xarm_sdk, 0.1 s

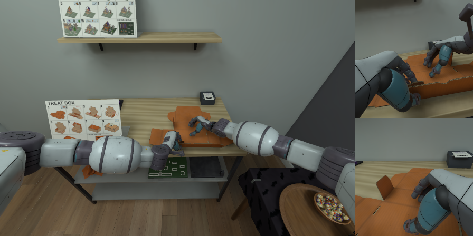R 803 -105 28, 11 60 -79, 99 -2 12, 60, tips 21 18 154, 30 98 155, 6 98 155. L 666 -19 47, 36 -41 -84, -93 -12 -35, 18, tips 22 -39 152, 29 -83 154, 5 -71 153. Base. Camera 126 -1 707, 76 -1 -65, -1 -100 0
right.set_servo_cartesian([803.5, -105.4, 28.5, 171.1, -36.9, 94.0])
right.set_gripper_position(426)
right.move_thumb(21.4, 17.9, 153.7)
right.move_index(29.7, 97.8, 154.5)
right.move_middle(6.3, 98.0, 154.6)
left.set_servo_cartesian([665.7, -19.3, 47.2, -157.6, -25.1, -92.6])
left.set_gripper_position(126)
left.move_thumb(21.8, -38.9, 151.8)
left.move_index(29.4, -83.0, 153.6)
left.move_middle(5.5, -70.8, 153.4)
base.move(0.0, 0.0, 0.0)

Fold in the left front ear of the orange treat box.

right.set_servo_cartesian([803.5, -105.1, 19.6, 170.2, -36.6, 94.5])
right.set_gripper_position(458)
right.move_thumb(14.4, 13.4, 153.9)
right.move_index(29.7, 97.9, 154.5)
right.move_middle(6.5, 97.4, 154.7)
left.set_servo_cartesian([665.7, -19.3, 45.2, -157.7, -25.1, -92.5])
left.set_gripper_position(81)
left.move_thumb(21.8, -42.3, 151.5)
left.move_index(29.4, -81.0, 153.4)
left.move_middle(6.5, -66.4, 152.4)
